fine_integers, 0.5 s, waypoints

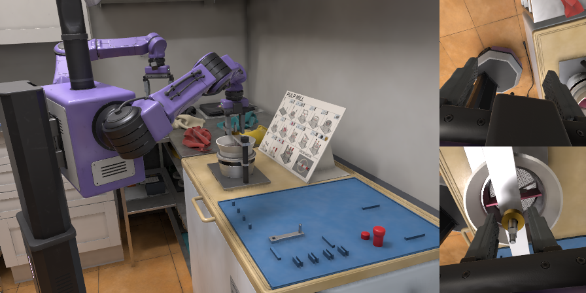R 588 23 181, -1 0 -100, 93 -36 -1, 42. L 469 381 291, 0 0 -100, 71 -70 0, 94. Base. Camera -233 -1010 567, 55 77 -32, 80 -60 -5
58821,2260,18131,-25912,-17715,76,4231,46941,38125,29149,-28997,-12063,31,9400,0,0,0

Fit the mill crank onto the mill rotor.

57766,-165,21954,-24993,-19067,91,4232,46952,38127,29147,-28995,-12061,31,9400,1,0,-1
